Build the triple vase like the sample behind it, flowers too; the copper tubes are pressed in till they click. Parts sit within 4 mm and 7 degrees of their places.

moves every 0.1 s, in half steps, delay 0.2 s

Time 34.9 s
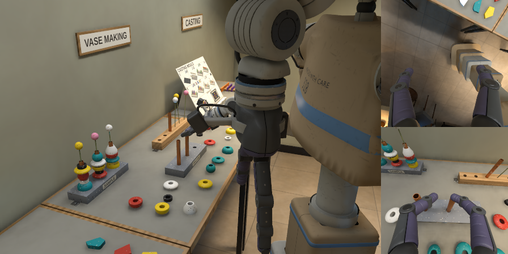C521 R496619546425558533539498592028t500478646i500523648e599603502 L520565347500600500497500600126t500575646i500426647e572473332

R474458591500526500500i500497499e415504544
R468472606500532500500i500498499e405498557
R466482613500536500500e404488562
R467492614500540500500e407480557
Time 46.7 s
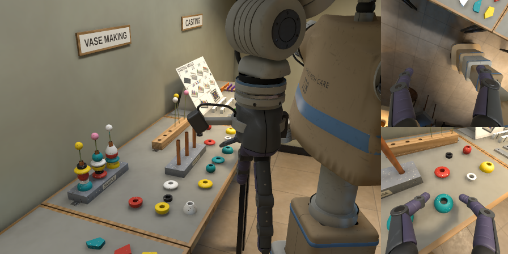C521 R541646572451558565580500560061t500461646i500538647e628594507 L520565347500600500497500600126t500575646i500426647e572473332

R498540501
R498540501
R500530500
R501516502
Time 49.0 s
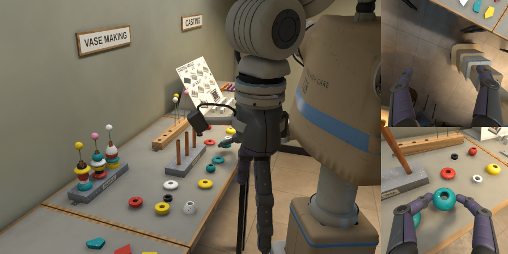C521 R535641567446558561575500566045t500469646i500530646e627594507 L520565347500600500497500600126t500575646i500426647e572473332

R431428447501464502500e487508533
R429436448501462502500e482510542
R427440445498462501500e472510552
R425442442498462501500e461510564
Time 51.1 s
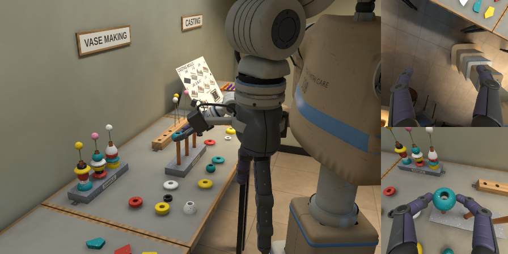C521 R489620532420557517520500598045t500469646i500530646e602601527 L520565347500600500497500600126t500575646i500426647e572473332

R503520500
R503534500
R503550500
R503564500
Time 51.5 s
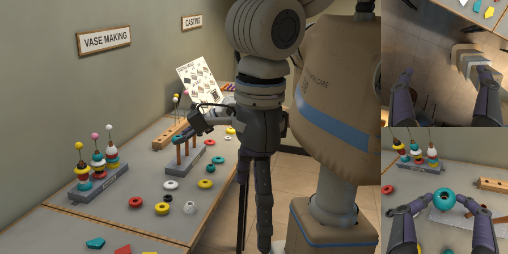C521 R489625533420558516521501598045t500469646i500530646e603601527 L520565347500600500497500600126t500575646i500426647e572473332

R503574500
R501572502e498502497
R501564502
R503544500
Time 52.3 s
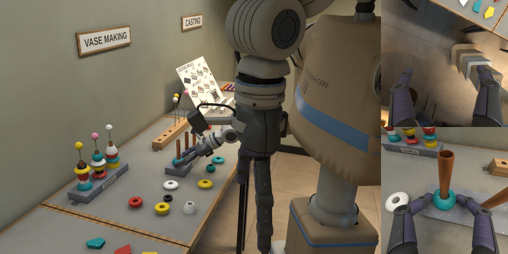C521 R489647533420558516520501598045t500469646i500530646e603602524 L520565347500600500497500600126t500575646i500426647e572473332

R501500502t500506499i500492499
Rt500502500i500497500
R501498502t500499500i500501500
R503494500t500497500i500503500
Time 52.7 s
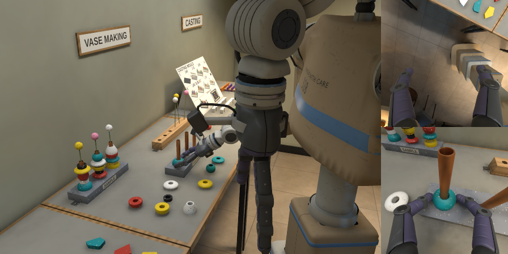C521 R489647533420558516520501598045t500469646i500530646e603602524 L520565347500600500497500600126t500575646i500426647e572473332

R504484499t500495500i500505500
R510472500t500494500i500507500
R527458502500502500500i500505500
R545446508500506500500t500498500
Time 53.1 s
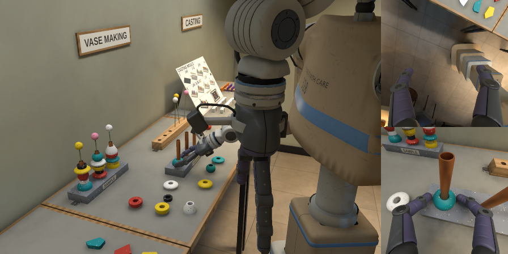C521 R490644532420558516521501598054t500464646i500534646e604601525 L520565347500600500497500600126t500575646i500426647e572473332

R564438524498516501500
R576440545498524501500i500501501
R580448567501530502500e558482490
R574462579503532500500e547482492
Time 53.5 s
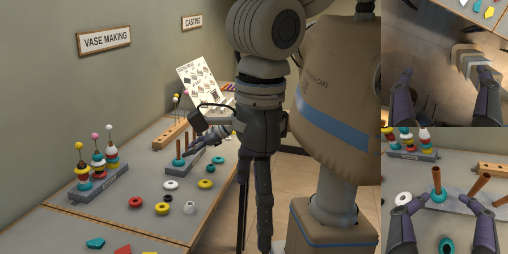C521 R502632537422558524530501595060t500462646i500537646e615599523 L520565347500600500497500600126t500575646i500426647e572473332

R570474590503536500500e537486489
R568482597500538500500e527490486
R565490599500540500500e517494486
R561494602502540499500
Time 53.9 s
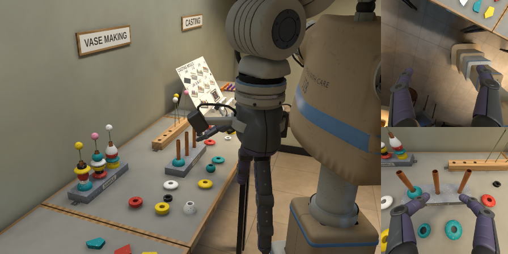C521 R518626557432558544555501584060t500462646i500538647e624595522 L520565347500600500497500600126t500575646i500426647e572473332

R556500601503540500500
R554504602503542500500
R554508605500542500500
R553512603500540500500
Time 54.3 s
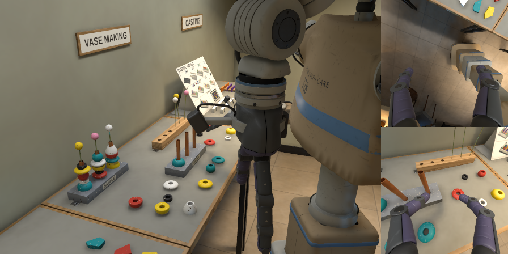C521 R530627578447558562576500565060t500462646i500538647e624595521 L520565347500600500497500600126t500575646i500426647e572473332

R548516604502538499500e474508522
R548520604502536499500e471508528
R547524606500536500500e468508530
R544528602500532500500e468506530
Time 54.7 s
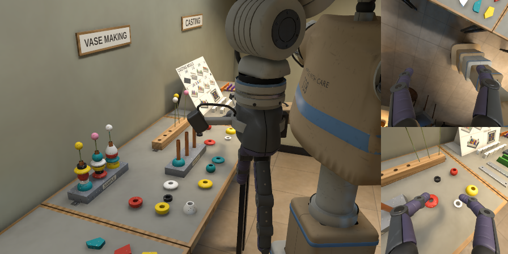C521 R541631600465558574590500543060t500462646i500538647e620596525 L520565347500600500497500600126t500575646i500426647e572473332

R542534599502528499500e466504531
R538540592502524499500e466502531
R528540572500514500500
R518536546
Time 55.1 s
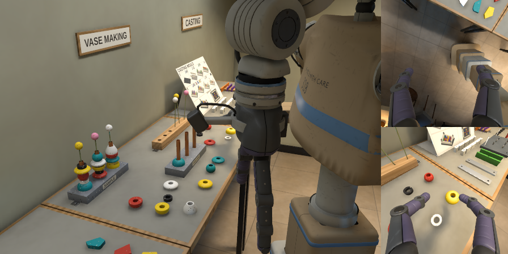C521 R549637618479557579597500526060t500462646i500538647e613597532 L520565347500600500497500600126t500575646i500426647e572473332

R511530524
R507522509
R501514502
R500508500
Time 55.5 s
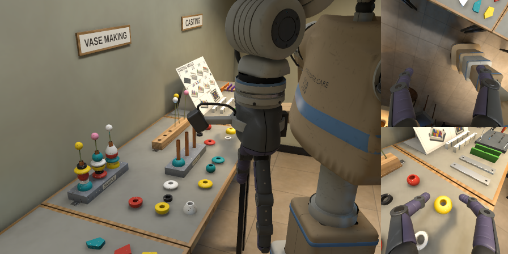C521 R551645625480558579597500524060t500462646i500538647e611597534 L520565347500600500497500600126t500575646i500426647e572473332

R502504499
R502500499
hold
hold
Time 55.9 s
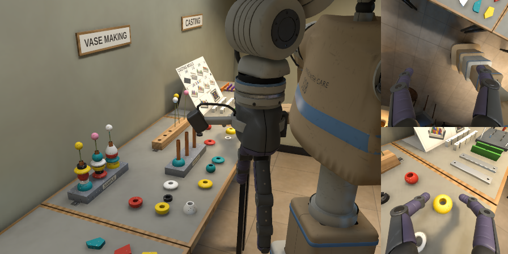C521 R551646625480558579597500524060t500462646i500538647e610597534 L520565347500600500497500600126t500575646i500426647e572473332

hold
hold
R500496497
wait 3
R500518497
R498538497
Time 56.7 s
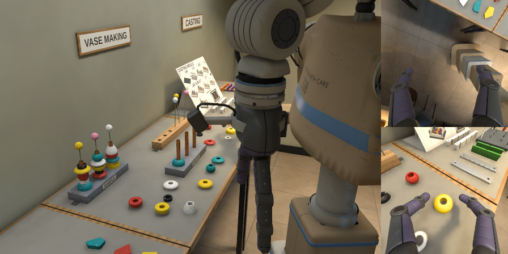C521 R551646625480558579597500524060t500462646i500538647e610598534 L520565347500600500497500600126t500575646i500426647e572473332

R498542497
R500530497
R502514499
hold
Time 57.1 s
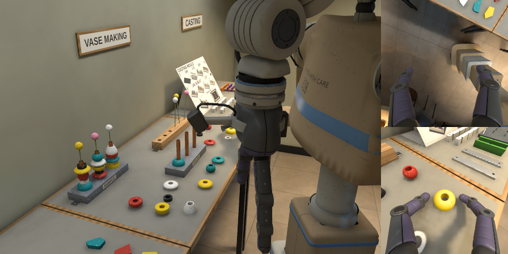C521 R550653625480558579597500524060t500462646i500538647e607599533 L520565347500600500497500600126t500575646i500426647e572473332

hold
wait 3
Rt500512500i500488500
Rt500503500i500495499
R502500499501500502500t500506499i500489498
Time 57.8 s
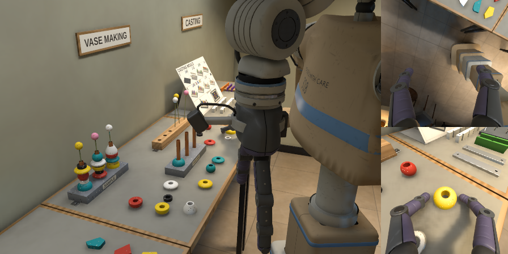C521 R550654625480558579597500524057t500463646i500537647e606599533 L520565347500600500497500600126t500575646i500426647e572473332

Rt500507498i500487497
hold
Rt500508499
Rt500509499
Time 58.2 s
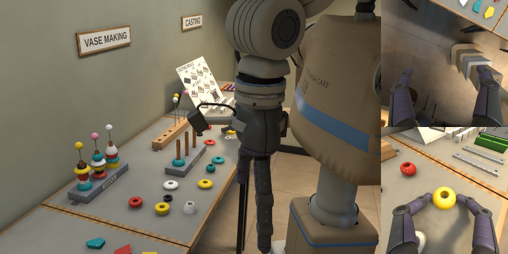C521 R550654624480557580597500524046t500468645i500530646e606599533 L520565347500600500497500600126t500575646i500426647e572473332

hold
R500484497
R495458491e518494504
R482432476500492500500
R466418456500482500500
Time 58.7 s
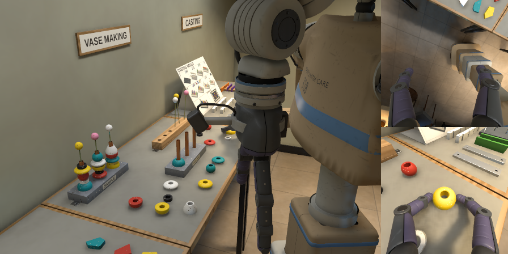C521 R550652624480557580597500524045t500469646i500530646e608598533 L520565347500600500497500600126t500575646i500426647e572473332

R455416439500474500500
R448420429500470500500
R444426425500466500500e530490499
R442432426501462502500e528488506
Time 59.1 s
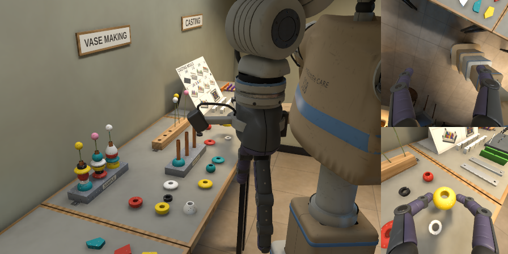C521 R540634612468558575592500540045t500469646i500530646e615597531 L520565347500600500497500600126t500575646i500426647e572473332

R441436424500460500500e521488511
R439440421500462500500e511490514
R436444418500462500500e502492519
R434450415501462502500e492494522
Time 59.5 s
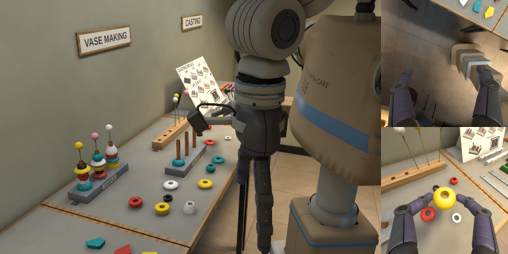C521 R529623598451558566580500560045t500469646i500530646e619595533 L520565347500600500497500600126t500575646i500426647e572473332

R431460412500464503500
R430472413498470501500
R437488422500476500500
R453506440500484500500
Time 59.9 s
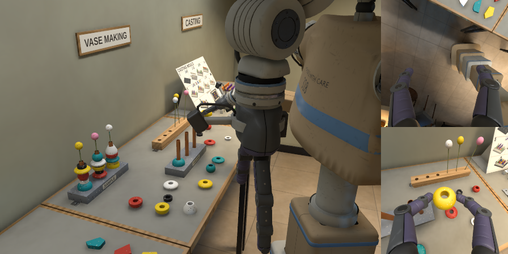C521 R513614578435557550561500579045t500469646i500530646e616595535 L520565347500600500497500600126t500575646i500426647e572473332

R475520461
R488522479
R497518492
R500512500
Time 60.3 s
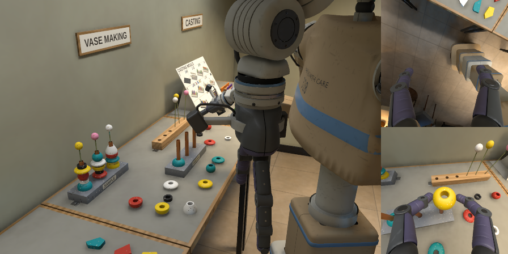C521 R506616570432558546556500583045t500469646i500530646e610598531 L520565347500600500497500600126t500575646i500426647e572473332

R500506500
R502502499
hold
hold
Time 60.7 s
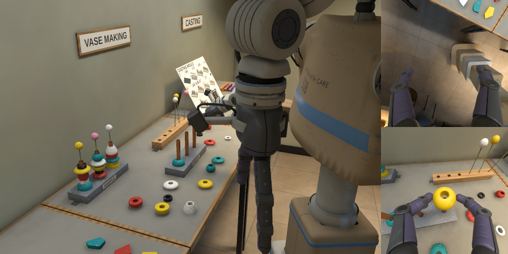C521 R505619569432557546556500583045t500469646i500530646e610599530 L520565347500600500497500600126t500575646i500426647e572473332

hold
hold
hold
R504498502
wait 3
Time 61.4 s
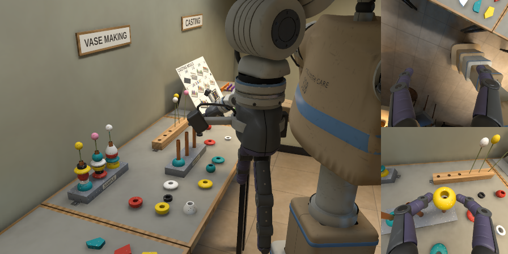C521 R505619569432557546556500583045t500469646i500530646e610599530 L520565347500600500497500600126t500575646i500426647e572473332

R500502503498500501500
R499508506
R501514504
R503520500e504498502
R503534500
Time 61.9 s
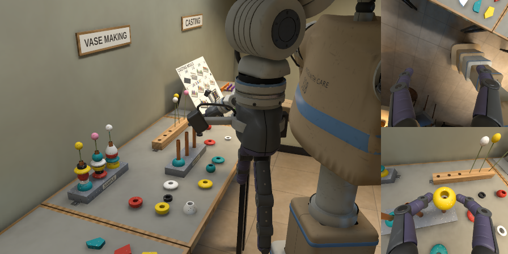C521 R505620570432557545556501583045t500469646i500530646e611598530 L520565347500600500497500600126t500575646i500426647e572473332

R503550500
R503564500
R503574500
R502572499
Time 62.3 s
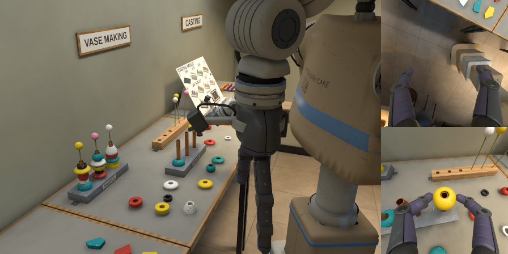C521 R505631570432557545556501583045t500469646i500530646e611599528 L520565347500600500497500600126t500575646i500426647e572473332

R502564499
R503544500
R503528500
hold
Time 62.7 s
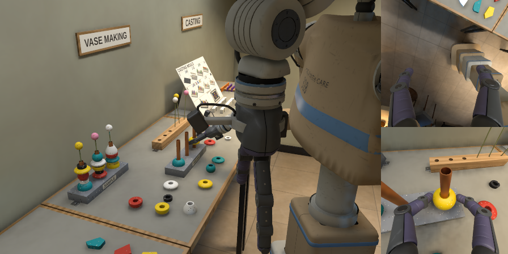C521 R505644570432557545556501583045t500469646i500530646e610600526 L520565347500600500497500600126t500575646i500426647e572473332

hold
hold
R503500500t500504499i500495499
Rt500501500i500499500
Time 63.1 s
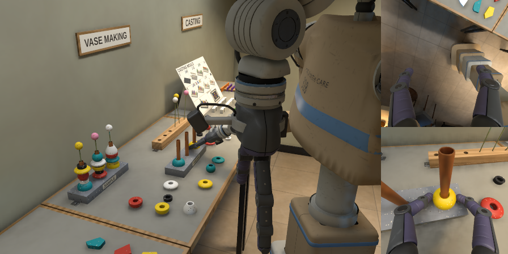C521 R505646570432557545556501583045t500469646i500530646e609600526 L520565347500600500497500600126t500575646i500426647e572473332

R500496500t500498500i500502500
R502492499t500496500i500504500
R504484499t500491500i500509500e505498509
R510474497
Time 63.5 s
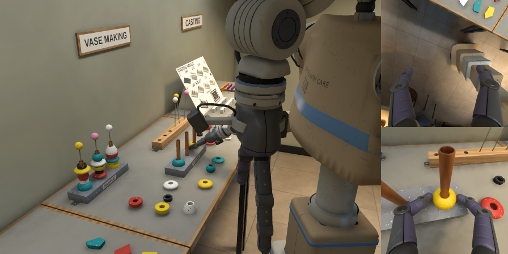C521 R505646570432557545556501583051t500466646i500533646e609600525 L520565347500600500497500600126t500575646i500426647e572473332

R522454493t500495500i500505500
R538442491500502500500
R552438502500504500500
R555446525500506500500
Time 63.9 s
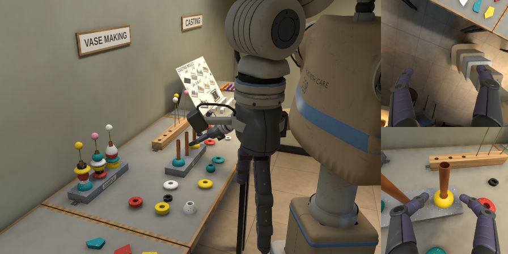C521 R509638568432558546556501583064t500460646i500539646e615598526 L520565347500600500497500600126t500575646i500426647e572473332

R551468556501506502500
R545496581501506502500
R535526594500506500500e515474555
R524544590500506500500e497484545
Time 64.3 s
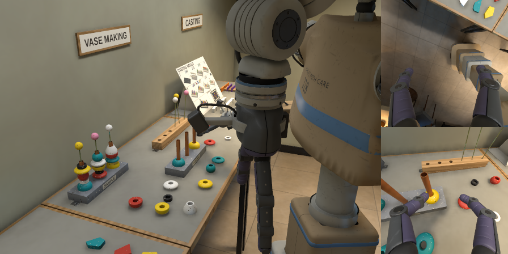C521 R520631578434557549559500580064t500460646i500539646e624593531 L520565347500600500497500600126t500575646i500426647e572473332

R514550567e485496527
R508546539500504500500e483504511
R505534516
R503524508
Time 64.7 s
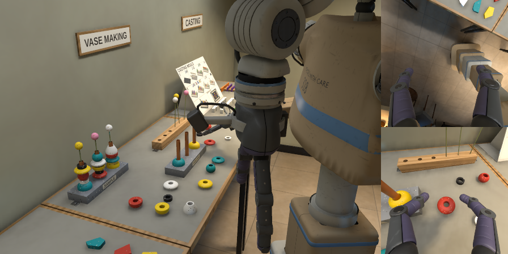C521 R523641592435557551562501579064t500460646i500539646e622591538 L520565347500600500497500600126t500575646i500426647e572473332

R503514500
R502510499
hold
hold
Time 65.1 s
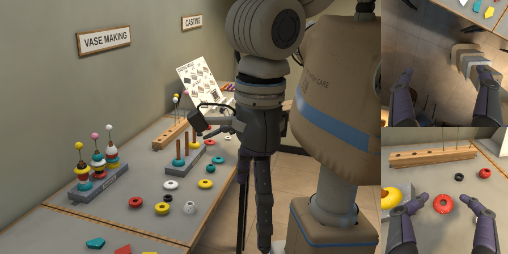C521 R523646593436557551562500578064t500460646i500539646e621592537 L520565347500600500497500600126t500575646i500426647e572473332

hold
hold
R500518500
R499538498
R500540497
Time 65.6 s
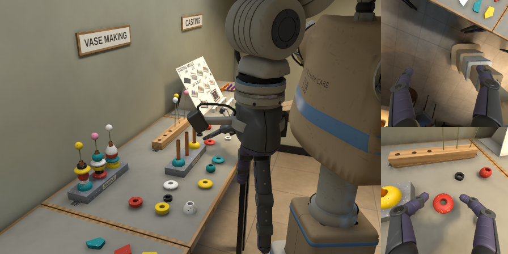C521 R523649593436557551562500578064t500460646i500539646e620593537 L520565347500600500497500600126t500575646i500426647e572473332

R500528497
R502514499502500499500
hold
hold
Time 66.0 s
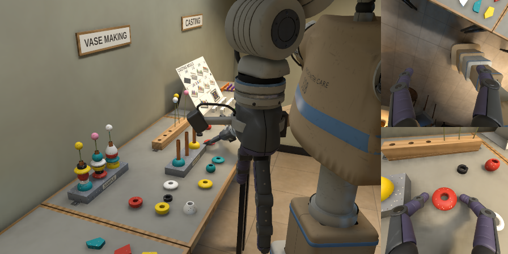C521 R523654593436557551562500578064t500460646i500539646e617595536 L520565347500600500497500600126t500575646i500426647e572473332

Rt500506500i500494500
Rt500502500i500498500
Rt500505500i500493500
Rt500509498i500488498
Ri500488498
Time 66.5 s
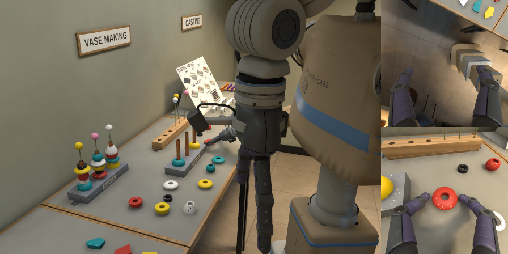C521 R523654593436557551562500578058t500462646i500536646e617595535 L520565347500600500497500600126t500575646i500426647e572473332

Rt500509498i500489498
Rt500509499i500490498
hold
Ri500489498
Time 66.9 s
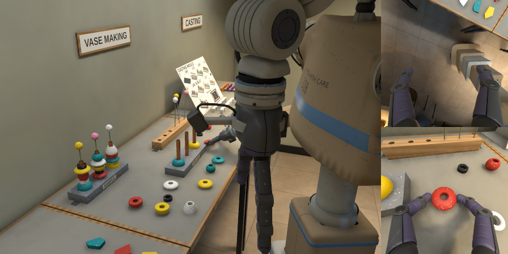C521 R523654593436557551562500578048t500467646i500531646e617595535 L520565347500600500497500600126t500575646i500426647e572473332

hold
R503494500
R500474497
R498446494500498500500
R495418484500494500500e528480516
R490402475500490500500e531474524
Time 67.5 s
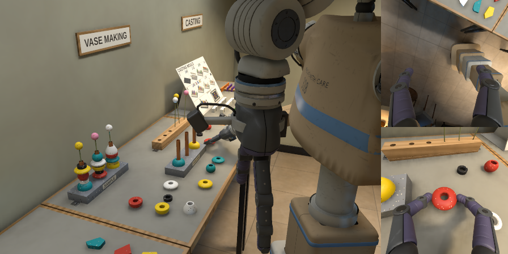C521 R523649592436558551562499578048t500467646i500532646e619594536 L520565347500600500497500600126t500575646i500426647e572473332

R486396465500488503500e525474526
R482402461500488503500e517478528
R475406451500486500500
R469414443500484500500
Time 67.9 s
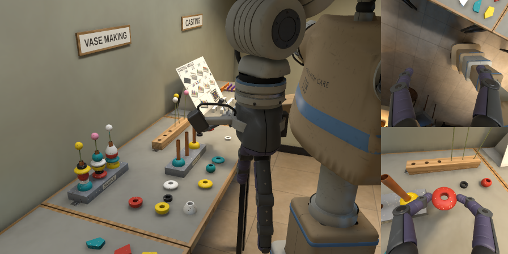C521 R520629586432557546556500583048t500467646i500532646e625588541 L520565347500600500497500600126t500575646i500426647e572473332

R462424435500484500500
R457436425500486500500
R450454417500486500500
R448472414498486501500
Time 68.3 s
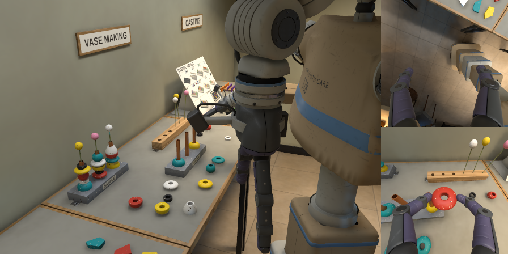C521 R510613570428558538546499589048t500467646i500532646e621587546 L520565347500600500497500600126t500575646i500426647e572473332

R448496417498488501500e448544452
R453514427500490500500
R467524447
R480526465501496502500
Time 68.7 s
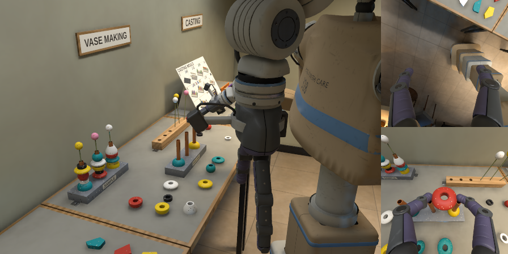C521 R501612556425558533540500592048t500467646i500532646e610596538 L520565347500600500497500600126t500575646i500426647e572473332

R492522483
R498518494
R502514499
R501508502
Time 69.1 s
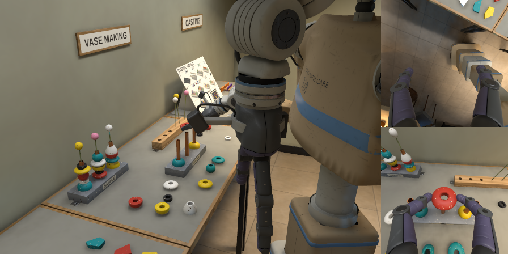C521 R497618551424557532538499592048t500467646i500532646e608599531 L520565347500600500497500600126t500575646i500426647e572473332

R501504502
hold
R503498500
hold
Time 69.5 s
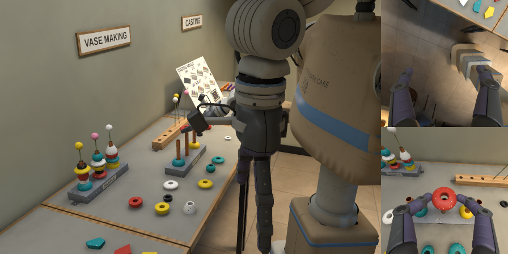C521 R497619551424557532538499592048t500467646i500532646e608599531 L520565347500600500497500600126t500575646i500426647e572473332

hold
R503502500
R502508503
R502514503
R503518500
R502532499
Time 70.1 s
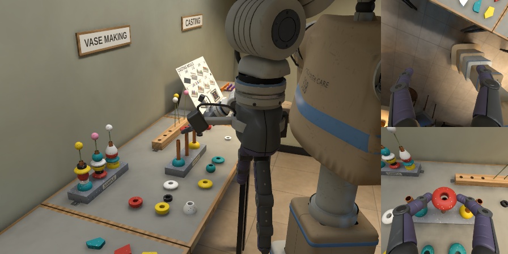C521 R497621551424557532538499592048t500467646i500532646e609599531 L520565347500600500497500600126t500575646i500426647e572473332

R503550500
R503564500
R503576500
R503574500
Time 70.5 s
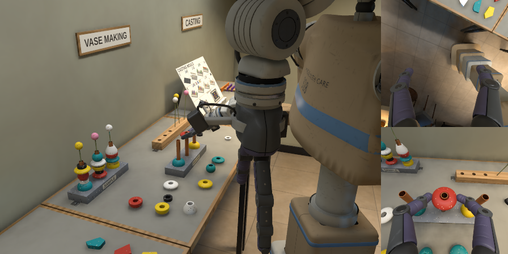C521 R497629551424557532538499592048t500467646i500532646e609599528 L520565347500600500497500600126t500575646i500426647e572473332

R503562500
R503544500e494502499
R503526500
R503510500
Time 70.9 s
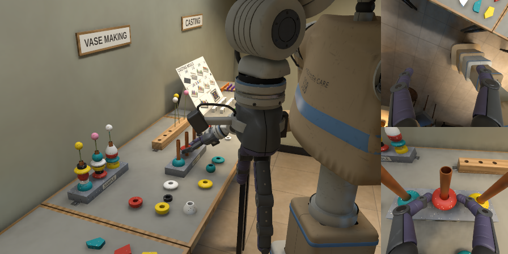C521 R497644551424557532538499592048t500467646i500532646e608600526 L520565347500600500497500600126t500575646i500426647e572473332

hold
hold
R500500500t500505499i500491499
Rt500502500i500497500
R500496500t500499500i500501500
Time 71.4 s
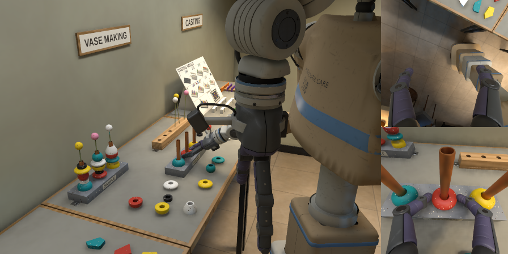C521 R497646551424557532538500592048t500467646i500532646e608600526 L520565347500600500497500600126t500575646i500426647e572473332

R503492500t500497500i500503500
R504484499t500495500i500505500
R509476495t500495500i500506500
R521466484500494500500i500504500
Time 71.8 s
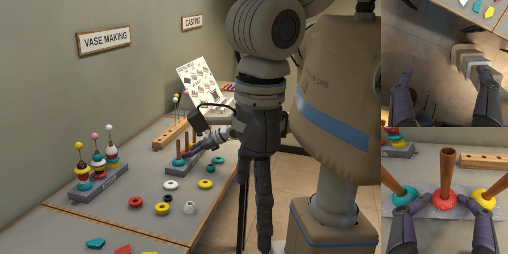C521 R497646551424557532538500592052t500465646i500534646e608600526 L520565347500600500497500600126t500575646i500426647e572473332

R531458468500486500500
R532454453501476502500
R525454440501468502500
R514462436498462501500
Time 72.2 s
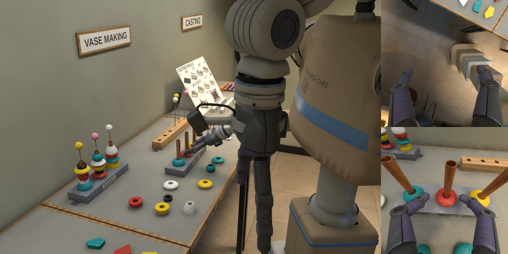C521 R502639546422557527532499595061t500461646i500538646e616597528 L520565347500600500497500600126t500575646i500426647e572473332

R502472435497460500500e507476561
R496482437499462498500e490480561
R490486439500462500500e477484556
R485490441498462501500
